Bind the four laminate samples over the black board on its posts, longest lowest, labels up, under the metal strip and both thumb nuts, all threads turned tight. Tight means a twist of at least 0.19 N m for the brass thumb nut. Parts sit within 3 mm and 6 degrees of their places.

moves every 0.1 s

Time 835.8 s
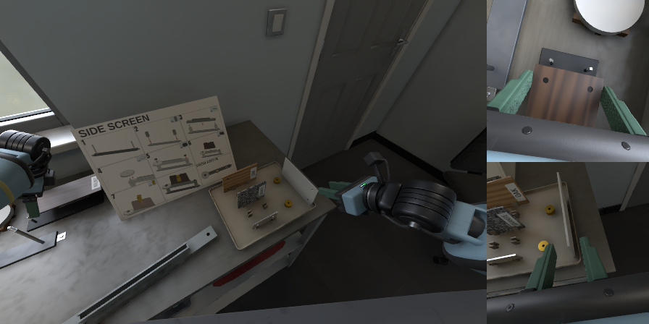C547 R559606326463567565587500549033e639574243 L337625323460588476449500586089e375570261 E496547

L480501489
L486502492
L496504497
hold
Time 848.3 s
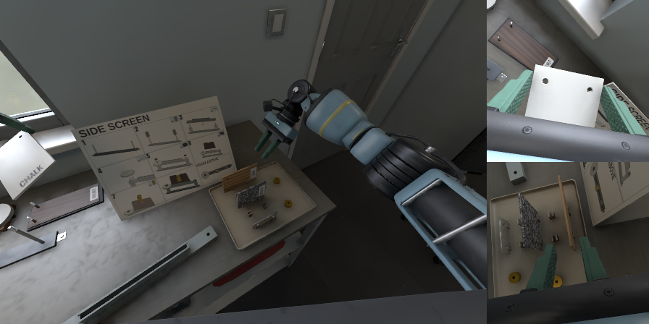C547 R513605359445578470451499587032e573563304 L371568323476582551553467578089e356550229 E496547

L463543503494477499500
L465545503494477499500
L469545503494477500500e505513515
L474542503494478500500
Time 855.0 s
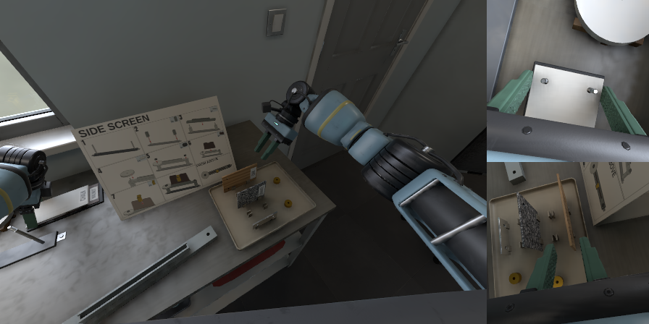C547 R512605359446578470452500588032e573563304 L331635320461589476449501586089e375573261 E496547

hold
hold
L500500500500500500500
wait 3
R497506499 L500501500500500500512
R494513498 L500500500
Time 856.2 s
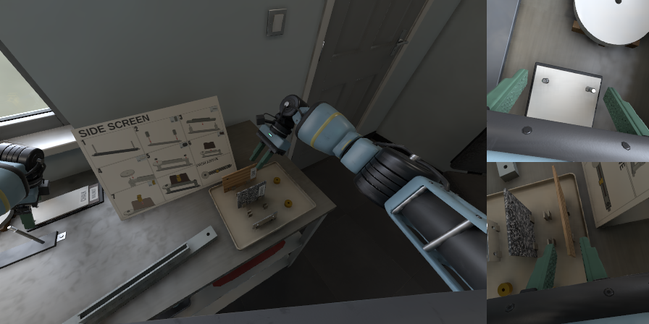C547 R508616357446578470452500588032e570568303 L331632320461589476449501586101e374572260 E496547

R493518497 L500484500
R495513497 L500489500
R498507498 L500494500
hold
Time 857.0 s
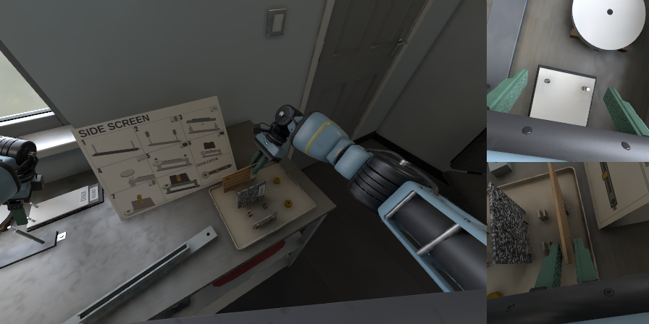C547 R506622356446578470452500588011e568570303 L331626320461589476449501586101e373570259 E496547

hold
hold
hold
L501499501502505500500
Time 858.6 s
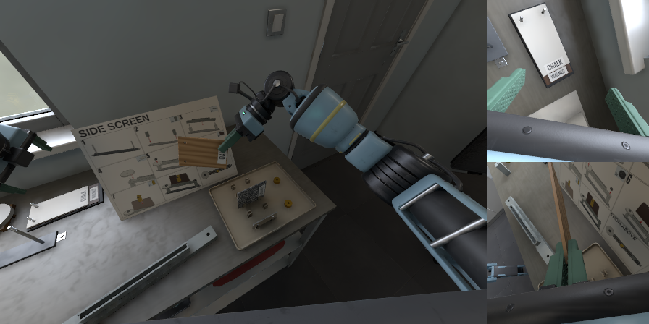C547 R481582342427563473490529595004e574566303 L367585327469587537514466593107e359558237 E496547

R459465477491513503500 L535460500508511499500
R460467477491512503500 L536461498509511500500
R459467478490512503500 L536460497509512500500
R459467478490512503500 L537459497509512500500
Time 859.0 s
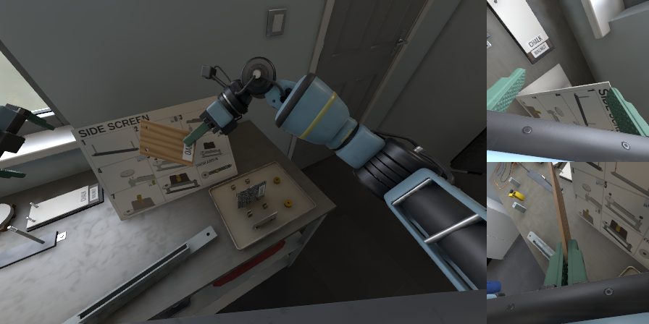C547 R463567332421557478506543590004e569563305 L383568326477581553530454584107e358555237 E496547

R459468477491513503500 L538459497510513500500e501492506
R458468477490514503500 L539460496511514500500e501492506
R459468478489514503500 L539460494511514501500e501494507
R460469479488515504500 L540460495513516501500
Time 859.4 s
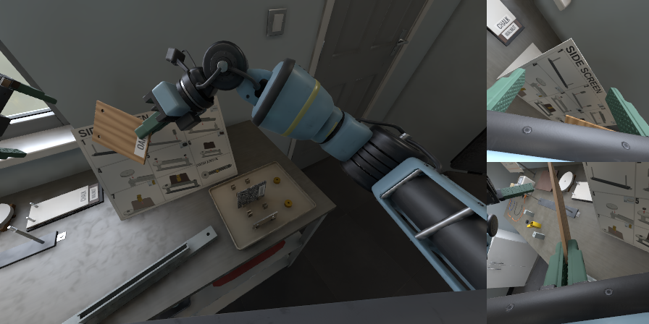C547 R445553322415551486522557579004e560557306 L400550324489571570546442567107e359552240 E496547

R463471481488516504500 L538462497514517502500
R469477484488516504500 L532473500511512502500
R476481488488516504500 L524483504506506501500
R485488494490514503500 L513493504502503500500
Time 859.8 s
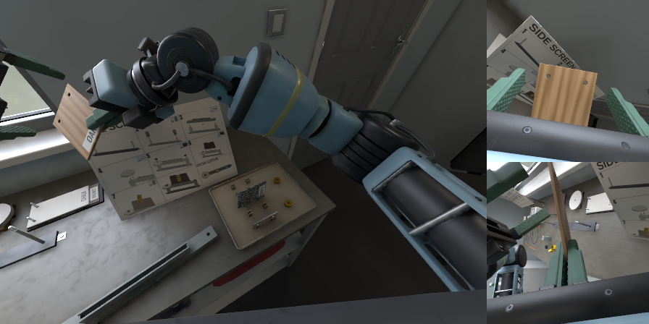C547 R433544315411545498535571561004e552550306 L413540324499561579557435550107e361552246 E496547

R493494498492510503500
R498497499
hold
hold
hold
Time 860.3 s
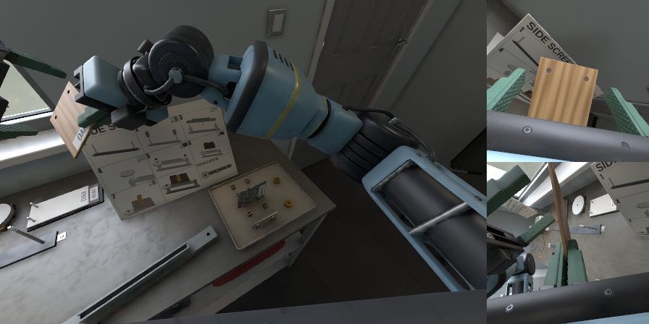C547 R432543315410544501537575555004e551549306 L413540324499561579557435550107e361552246 E496547

L499502504
L498505508501501501500
L499508512
L499510512
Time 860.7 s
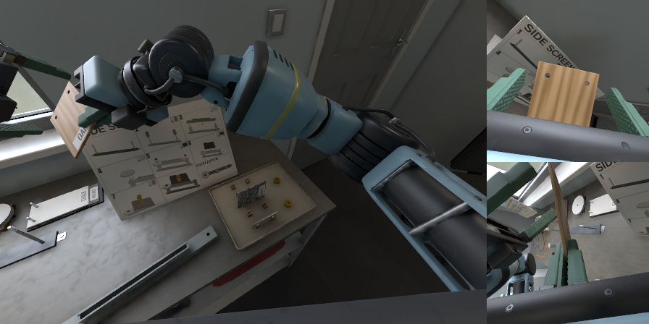C547 R432543315410544501537575555004e551549306 L412542327499560580558435549107e362553246 E496547

L500508510
L500505507
hold
R500500500 L500501501
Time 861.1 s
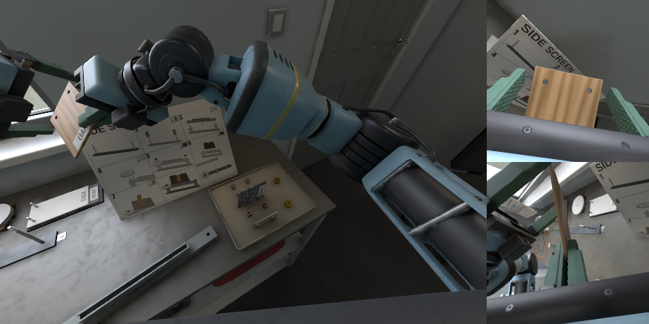C547 R432543315410544501537575555004e551549306 L412544330500560580558435549107e362555248 E496547

L500500500500500500468
hold
hold
hold
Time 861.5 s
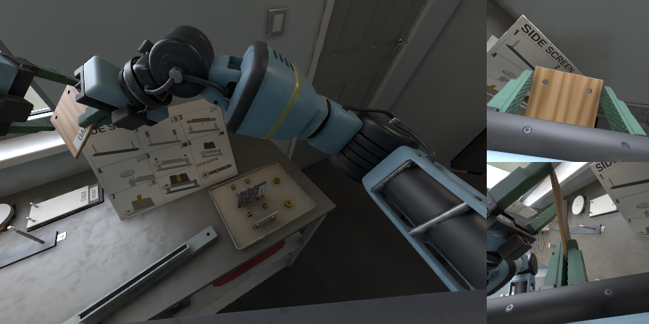C547 R432543315410544501537575555004e551550306 L412544330499560580558435549089e362555248 E496547

hold
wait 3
R500500500500501500523
hold
hold
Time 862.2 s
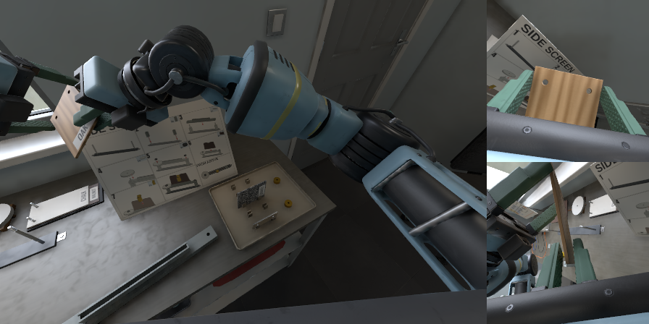C547 R432543315410544502538575554023e552549306 L412544330500560580558435549089e362555248 E496547

hold
R505498500
R513494500
R524488500500499500500
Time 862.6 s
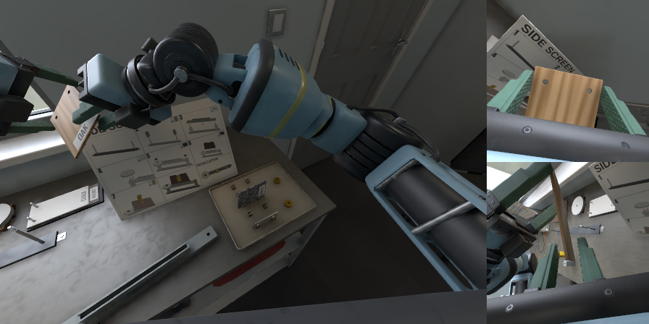C547 R435542315410544502538575554027e554549306 L412544330500560580558435549089e362555248 E496547

R533484499501498500500
R539487501504494499500 L498501499498498500500
R540495503509488499500 L493504497495493500500
R541506506513484499500 L481511495491487500500
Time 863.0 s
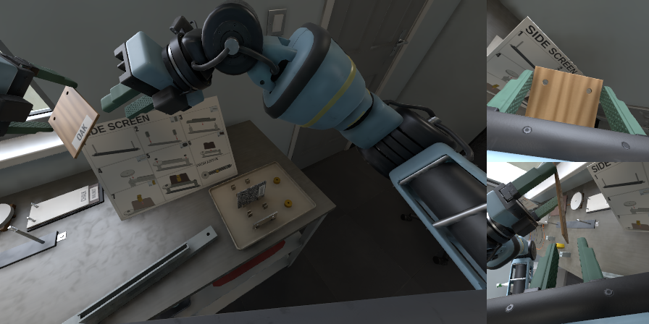C547 R450537315410544497533570563027e566549307 L411545330496563578556437554089e363554249 E496547

R543517510513483499500 L466520492488481500500
R545524512512484499500 L455528490487479499500
R545528514511485499500 L451533490488481499500
R543531514511486499503 L452534492489483500500
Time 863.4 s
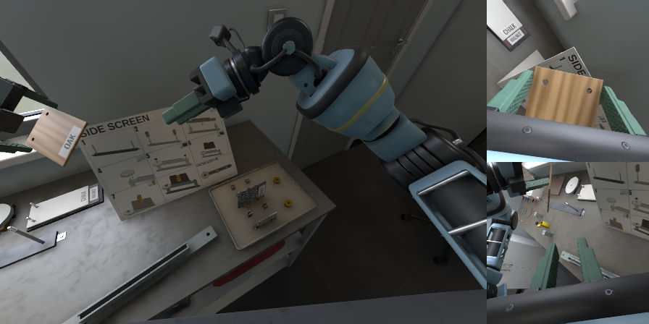C547 R470546320413547486517556581027e580558304 L393556326477575562537448577089e361554244 E496547

R542534515510487499500 L454536494490484500500
R541534516509488499500 L456538496490484500500e495500486
R540535516509488499500 L458539498490485500500
R539536515510488499500 L461539499491485500500
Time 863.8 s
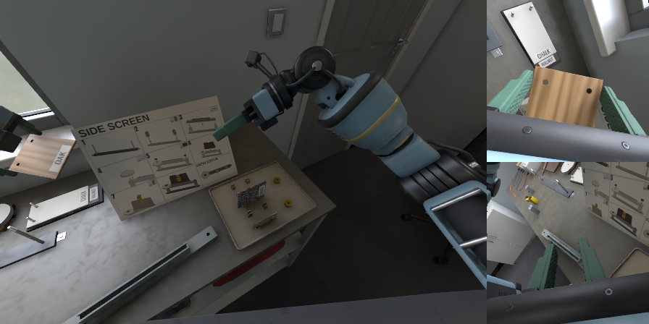C547 R488560327416550478502543590030e590566300 L374572324464583542516461591089e359555238 E496547

R539538515510488499500 L464540500492485500500
R538539515510488499500 L468538501492486500500
R537539515510488499503 L471536502492487500500
R535541514510487499500 L473537502492487500500
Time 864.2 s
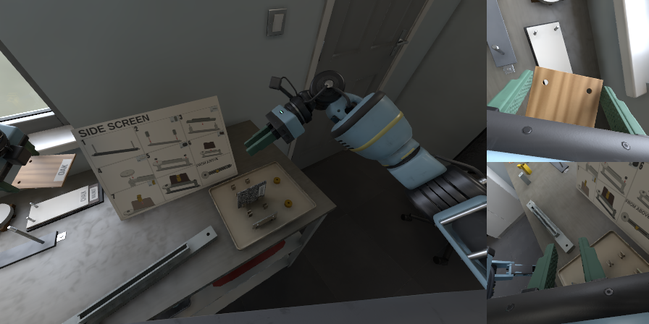C547 R504577334421555472486528595032e596572295 L359589324458588523496473596089e360559240 E496547

R534543513511486499500 L472541503491485499500
R530545512513484499500 L472544503490483499500
R526548510515482499500 L474546503489481500500
R517542505514484499500 L477543502489481500500
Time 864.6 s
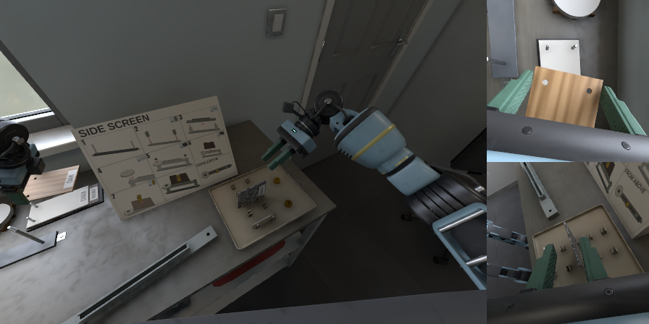C547 R517597339429562466464510593033e596576294 L347608325456590498471488595089e366566250 E496547

R507529501510488499500 L481537501490481500500
R500517499507491499500 L485530499492484500500
R499508499504496499500 L489523498495491500500
L493515499498497500500
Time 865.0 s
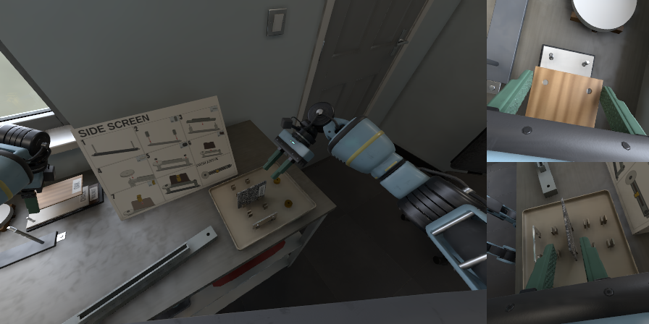C547 R519606339434566464452500588033e594577293 L340622325459588477450500587089e375570262 E496547

L497507500
hold
L500500500
hold
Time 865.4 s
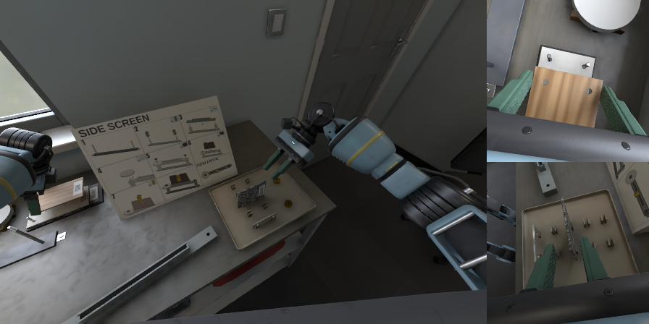C547 R519606339434566464452500588033e594577293 L339624325459588477450500587089e376570262 E496547

L498499499
L494500496
L488501492500499500500
L483502487500499499500
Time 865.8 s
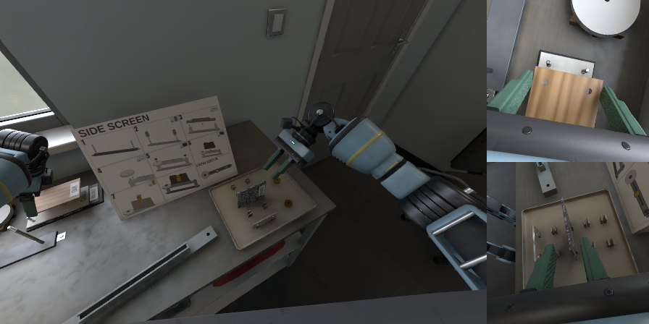C547 R519606340434566464452500588033e594577293 L336624323459588476449500586089e374570261 E496547

L482503486500499499500
L489504492
L496504498
hold
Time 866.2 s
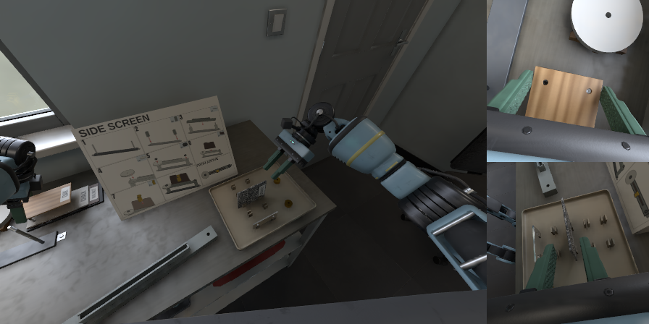C547 R519606340434566464452500588033e594577294 L331626320460589476449500586089e373570259 E496547

L501501500
hold
hold
L500500500
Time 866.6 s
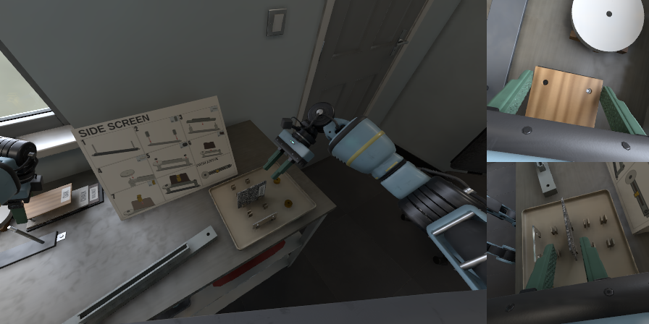C547 R519606340434566464452500588033e594577294 L331626319460588476449500586089e373570259 E496547

L500502500
L500504499
L500505499
L500505500
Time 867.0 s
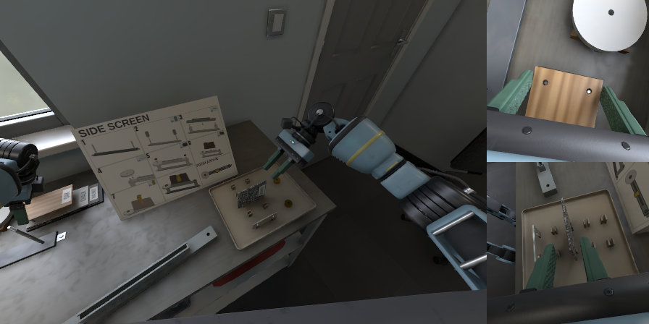C547 R519606340434566464452500588033e594577294 L331628319460588476449500586089e373571258 E496547

L500506500
L500506500
L500505500
L500505500
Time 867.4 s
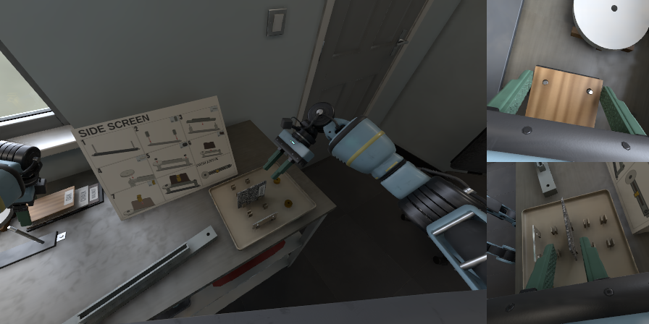C547 R519606340434566464452500588033e594577293 L331630319460588476449500586089e374572259 E496547

L501505500
L501505500
L500507500
L500500500
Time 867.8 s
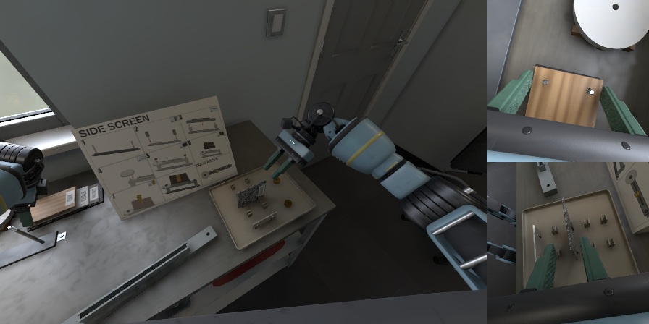C547 R519606340434566464452500588033e594577294 L331632319459588477449499586089e373572259 E496547

hold
hold
hold
hold
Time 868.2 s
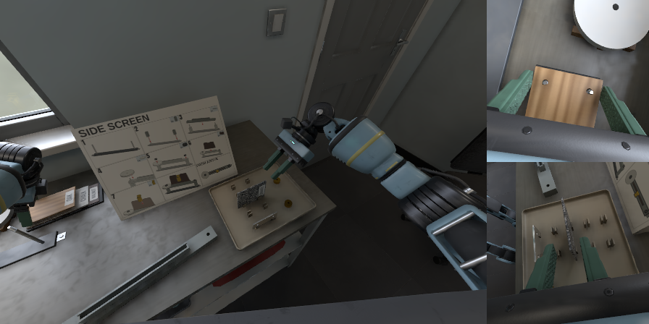C547 R519606340434566464452500588033e594577294 L331631319460588476449500586089e374572259 E496547

hold
L500501500
L500501500500499500500
L500502499500498500500
L501503499
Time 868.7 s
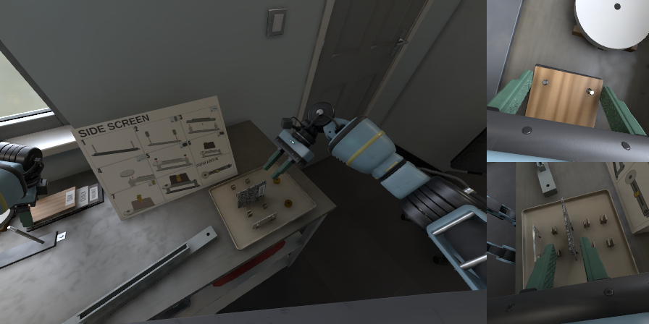C547 R519606340434566464452500588033e594577293 L331632319460588475447500585089e374572259 E496547

L501503499
L501503500500501500500
L500503501500502500500
L499502501500503500500
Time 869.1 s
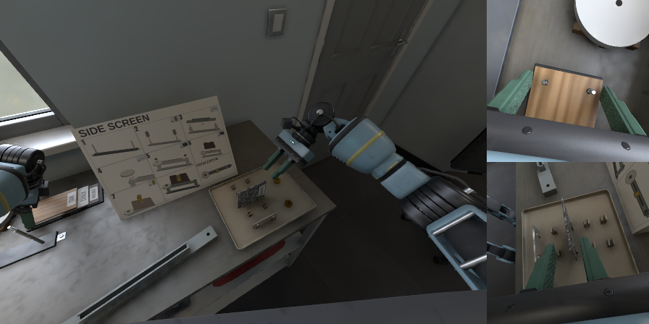C547 R519606340434566464452500588033e594577294 L331633319460588476449500586089e374573259 E496547

L499502501
L499502499500501500500
L500502498
L501503499500499500500
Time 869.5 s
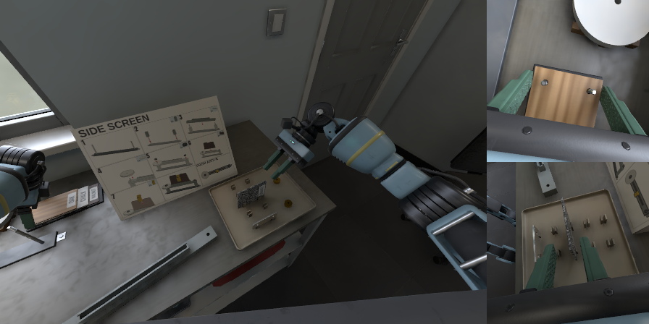C547 R519606340434566464452500588033e594577293 L331633319459588477450500587089e374573259 E496547

L501503500500497500500
L501503501500497499500
L500503501500497499500
L499503501501498500500
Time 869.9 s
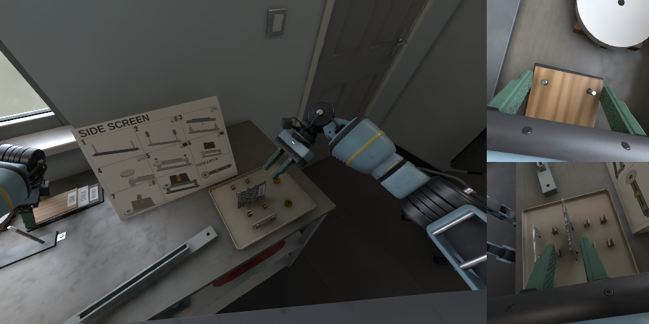C547 R519606340434566464452500588033e594577294 L331634319461588474447501585089e375573261 E496547

L499503500
L499503500501501500500
L500503500501502500500
hold
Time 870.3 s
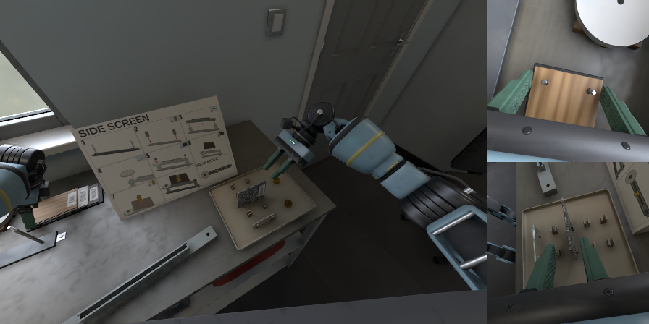C547 R519606340434566464452500588033e594577294 L331634319461589475448501586089e375573261 E496547

hold
L500500500500500500500
hold
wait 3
R498505499 L500501500500500500513
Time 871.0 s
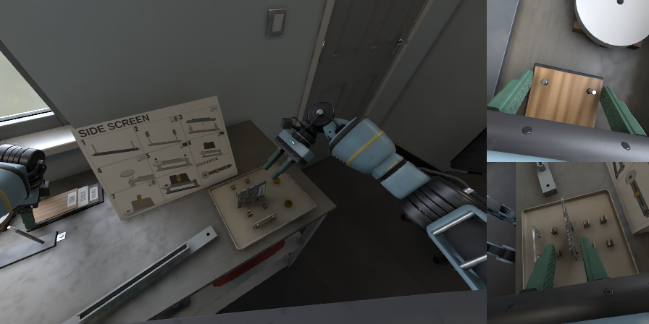C547 R519606340434566464452500588033e594577294 L331633319461588475449501586089e375573260 E496547

R495511497 L500500500
R492517496 L500497500
R491520495 L499493500501500500500
R491521494 L499487500
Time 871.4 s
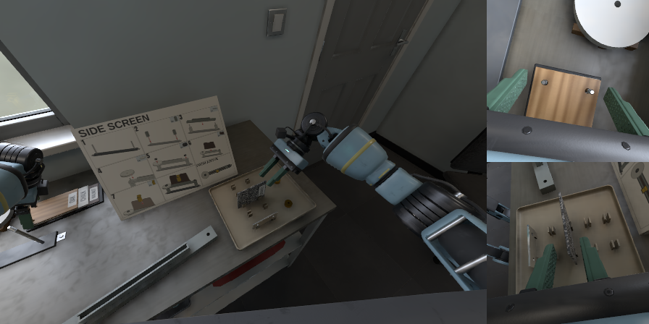C547 R515614338434566464452500588033e593580293 L331631319460589476449500586102e374572260 E496547

R491518495 L500483499
R493515496 L501484500
R495511498 L500488500
R498506499 L500494500
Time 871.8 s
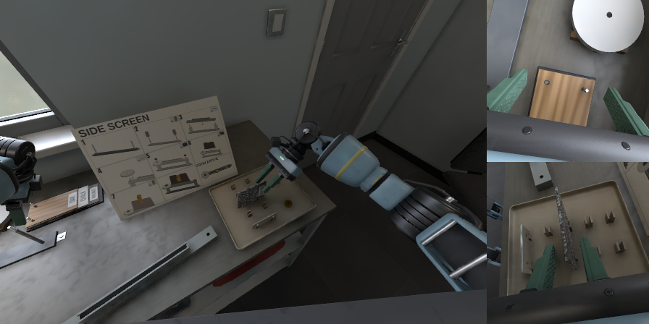C547 R513619336434566464452500588033e591583292 L331625319460589476449500586102e372570258 E496547

R499502499
hold
R500500500500500500468
hold
hold
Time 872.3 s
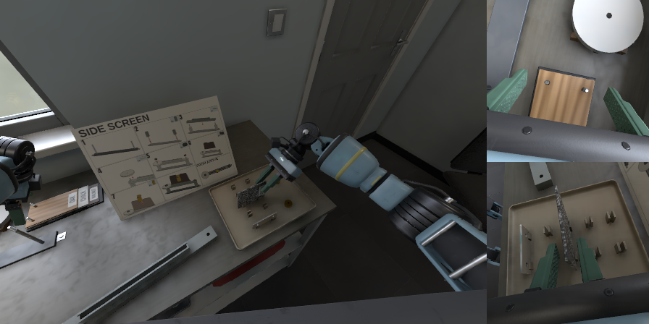C547 R513620336434566464452500588018e591584291 L331625319461589476449500586102e372570258 E496547

hold
hold
hold
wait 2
R500492500
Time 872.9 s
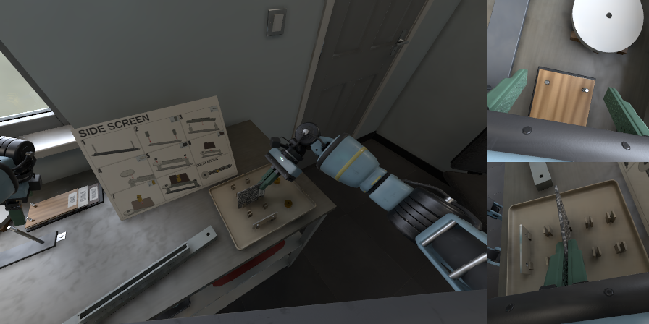C547 R513620336434566464452500588003e591584291 L331625319461589476449500586102e372570258 E496547

R500483500500501500500
R498474500497504501500
R493468499492508502500 L501499501
R480465496487514503500 L506493503501502501500
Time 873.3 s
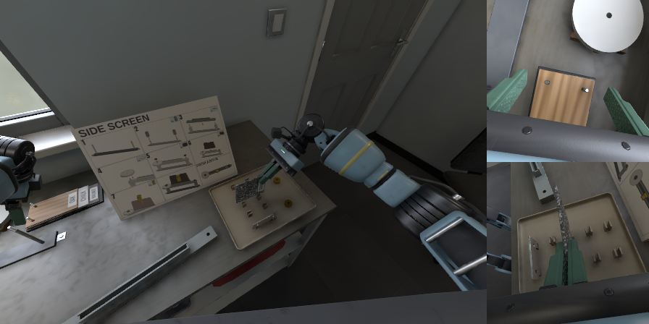C547 R511609336431564465458504590003e592581292 L331625319461589476449500586102e372570258 E496547

R466465493483518504500 L512486507503505501500
R456469490483518504500 L518479510507512502500
R451472490484517504500 L523474512511518503503
R447475488485516503500 L530469511512521503500
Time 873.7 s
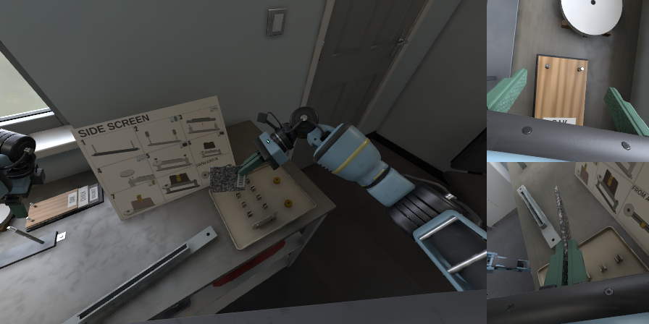C547 R494595332420552470481526595003e588582293 L339617323455589492464490593105e367568251 E496547

R447478488487515503500 L535465510511522503500
R447480489488514503500 L539462508510521502500
R447482489488514503500 L542462505509520502500
R447483489488514503500 L542463502508519502500
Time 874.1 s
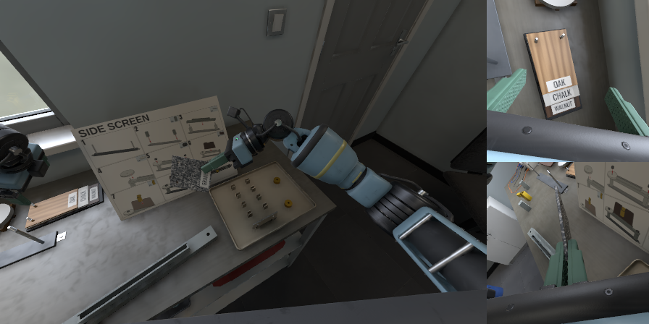C547 R471586327413543478499545589003e578583295 L356601327453586520495474597105e362563242 E496547

R446483489488514503500 L542463500507518501500
R446484489488514503500 L541465498507517500500
R447485489488514503500 L540468497506517500503
R449486490487515503500 L540470495505517501500
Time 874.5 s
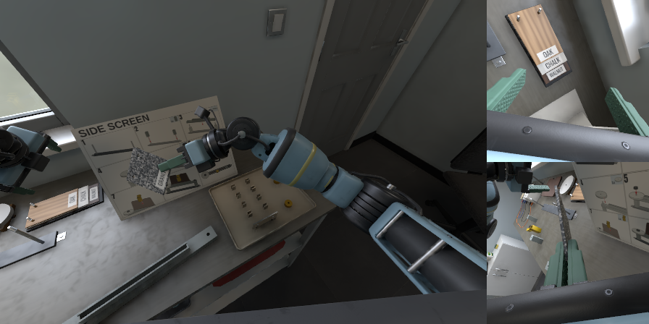C547 R447579322407536488514561578003e565582297 L374586326460582541521465591108e360559238 E496547

R452487491487515503500 L541470493505517500500
R457489492488515503500 L545471492506518499500
R463491494488514503500 L547472491507521499500e497490495
R470492496487515503500 L547476491507524498500
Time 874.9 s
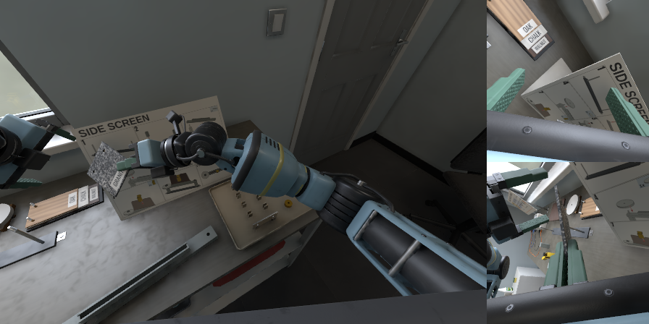C547 R429574318405531501525576559003e551581297 L393573322474578557545457578108e359556237 E496547

R476494497487515503500 L544482493506525497500
R485497498489513502500 L533495499505520497500
R493498500491510502500 L520504505503513498500
R498499501495505501500 L509505505501507499500
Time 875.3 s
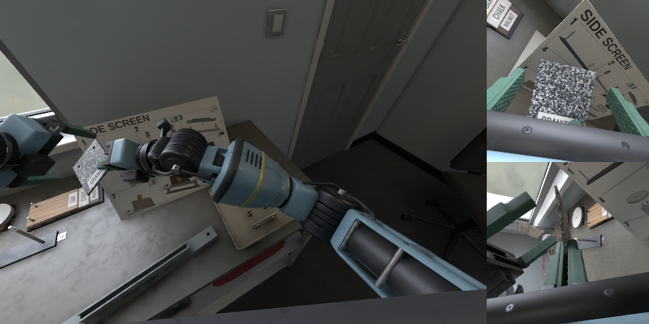C547 R421572318405529514532586540003e543584294 L408570321495574568564450559108e358555234 E496547

hold
hold
hold
E509501
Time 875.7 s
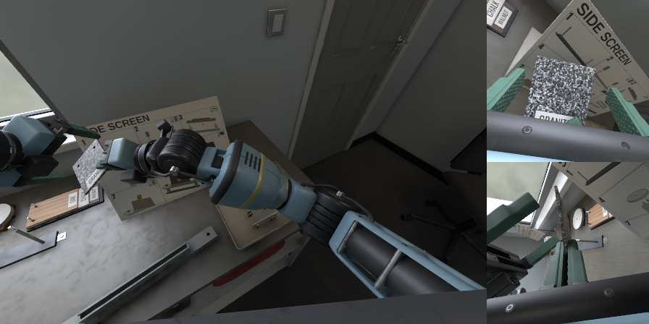C547 R421572318405529515533587538003e543584293 L408570322497573568565450557108e358555234 E496547

L500500501 E533502
E565504
E593506
E605507
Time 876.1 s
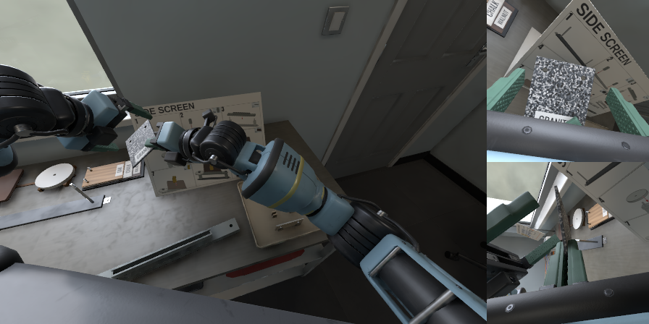C548 R449572336413529540542586528003e559584279 L437570344515574566578450537108e364555274 E512548

E595506
E566504
hold
hold
